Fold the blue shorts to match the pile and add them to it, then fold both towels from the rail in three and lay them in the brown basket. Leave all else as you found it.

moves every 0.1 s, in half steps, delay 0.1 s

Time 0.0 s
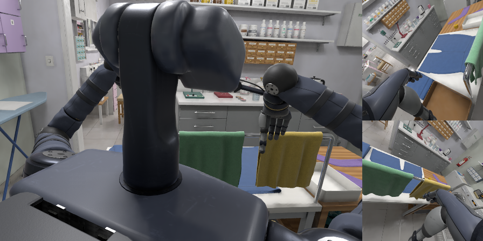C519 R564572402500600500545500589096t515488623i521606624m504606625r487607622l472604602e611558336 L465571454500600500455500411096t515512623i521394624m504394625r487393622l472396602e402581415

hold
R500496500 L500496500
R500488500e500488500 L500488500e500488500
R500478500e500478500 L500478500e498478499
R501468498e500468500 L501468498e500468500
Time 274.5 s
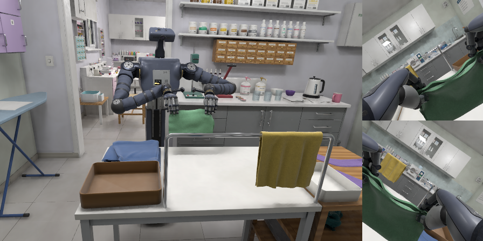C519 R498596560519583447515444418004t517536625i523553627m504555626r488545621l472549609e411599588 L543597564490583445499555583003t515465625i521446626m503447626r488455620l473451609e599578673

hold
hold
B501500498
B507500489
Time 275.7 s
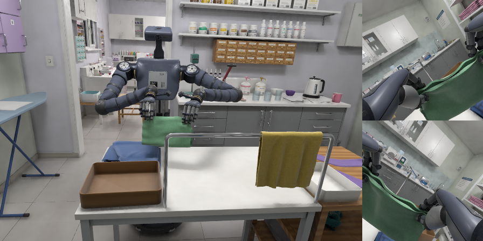C519 R462597527502583444490445417004t516536625i523553627m504555626r488546621l472549609e389599580 L506597517475583450524555580003t516465625i521446626m503448626r488455620l473451609e593578611

B540498441
B532498452
B524499464
L504496507 B515499479
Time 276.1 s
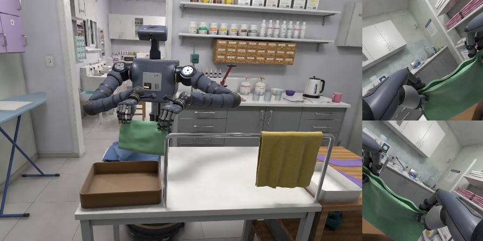C519 R437597513493583445476445420004t516536625i523553627m504555627r488546621l472549609e374599578 L479597496467583456537555575003t516465625i521446626m503448626r488455620l473451609e580578571

R505496506
L507498504
hold
R501498502 L501498502
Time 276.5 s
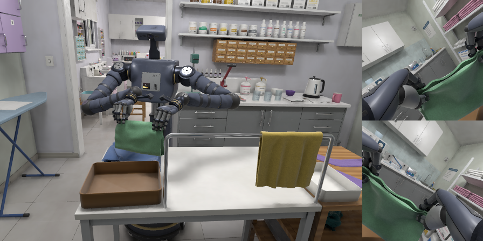C519 R434596512491583445475445421004t516536625i523553627m504555627r488546621l472549609e371599577 L476597494466583456539555574003t516465625i521446626m503448626r488455620l473451609e577578563

hold
hold
hold
hold
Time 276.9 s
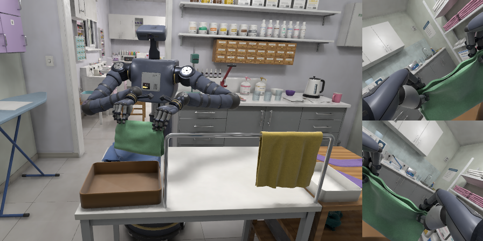C519 R434597512491583445475445421004t516536625i523553627m504555627r488546621l472549609e371599577 L476597494466583456539555574003t516465625i521446626m503448626r488455620l473451609e577578564

hold
R495500494500498500500 L496500499500498500500
R491500487500496500500 L492500498500496500500
R487500480500494500500 L490500497500494500500
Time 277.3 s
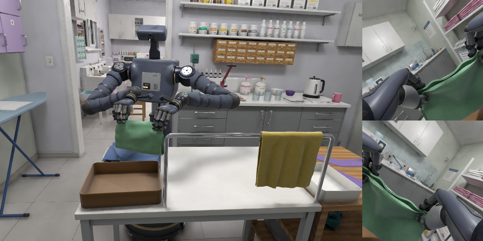C519 R434596511492583445475445420004t516536625i523553627m504555627r488546621l472549609e371598578 L476597494466583456538555574003t516465625i521446626m503448626r488455620l473451609e576579563

R486500475500492500500 L489500495500492500500
R482500470500490500500 L486500492500490500500
R479500465500488500500 L482500489501488498500
R476500460501488498500 L481500486501488498500
